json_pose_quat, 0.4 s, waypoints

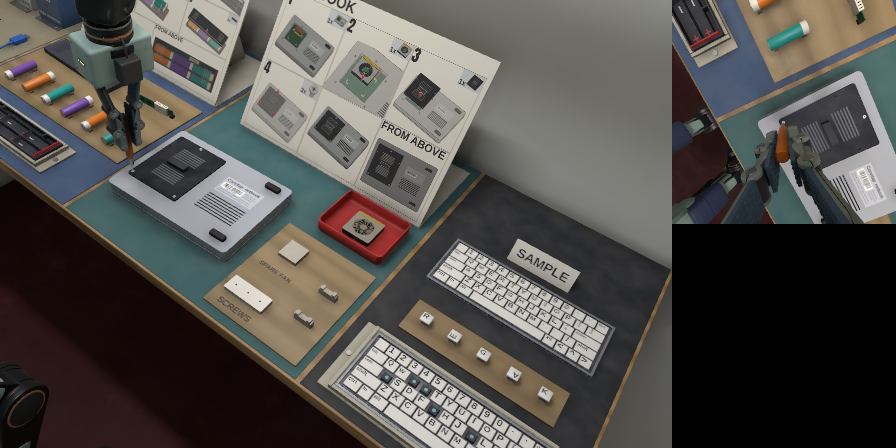R 459 80 110, -1 3 -100, 99 -17 -2, 11. Base. Camera 21 -596 739, 59 35 -73, 59 -80 9
{"arm": {"position": [0.459, 0.080, 0.110], "rotation": [0.017, -0.765, -0.644, -0.007], "gripper": 0.011}, "base": [0.000, 0.000, 0.000]}

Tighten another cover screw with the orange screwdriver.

{"arm": {"position": [0.456, 0.081, 0.106], "rotation": [0.011, -0.976, -0.215, -0.009], "gripper": 0.006}}
